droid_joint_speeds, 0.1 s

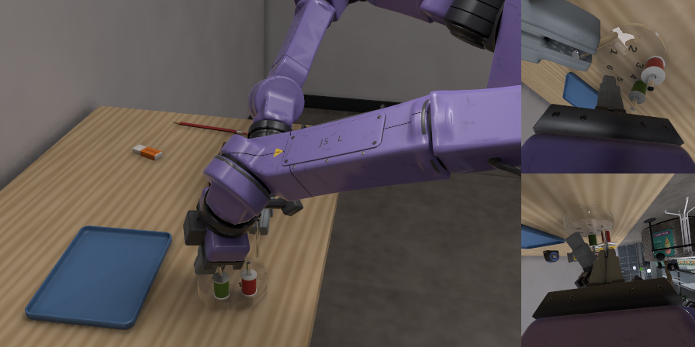R joints 118 81 36 124 131 15 113, 477 -195 87, 48 71 -51, -83 55 -2, 5. L joints 100 -20 45 47 -20 -47 45, 556 -201 37, 11 -43 -90, 24 89 -39, 0. Torso joints 732. Camera 754 388 547, -37 -78 -51, -90 43 0

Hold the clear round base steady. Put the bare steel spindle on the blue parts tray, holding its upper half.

[0.97, 0.08, -0.59, 0.06, -1.80, 0.73, 1.18, 1.00, 0.00, -0.01, 0.00, -0.01, 0.00, 0.00, 0.00, 1.00, 0.000]
